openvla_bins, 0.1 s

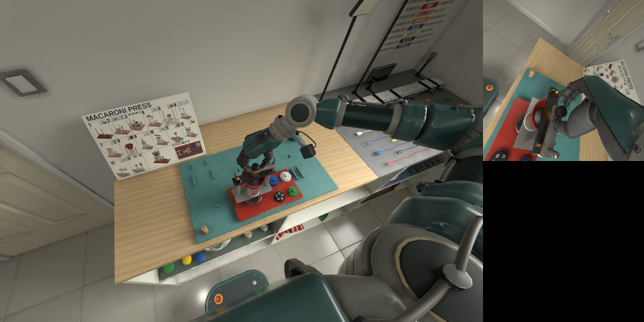R 43 17 586, -2 56 83, -98 15 -12, 32, tips 15 23 125, 24 70 125, 6 71 125, -10 41 64, -21 38 57. Base. Camera 765, 0 -56 -83

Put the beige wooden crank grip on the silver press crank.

128 125 125 128 128 128 90 128 128 128 128 128 128 128 128 128 128 128 129 128 128 128 128 128 128
